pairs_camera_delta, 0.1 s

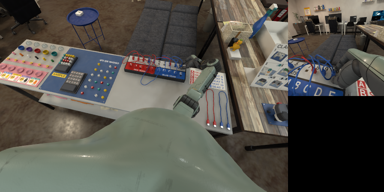R 303 -239 918, -59 22 77, 28 -84 46, 4, tips 16 38 149, 22 68 150, 8 54 76, -13 52 68. Base. Camera 757, 0 -47 -88

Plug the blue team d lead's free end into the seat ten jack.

position x=-1 y=-6 z=-12 rotation rx=+0.5 ry=+0.3 rz=-3.1 grip=+9 thumb thumb_x=+1 thumb_y=-5 thumb_z=-1 index index_x=+0 index_y=+10 index_z=-1 middle middle_x=+0 middle_y=-1 middle_z=+4 ring ring_x=+0 ring_y=-3 ring_z=+7 | base forward=+0 left=+0 turn_left=+0.0
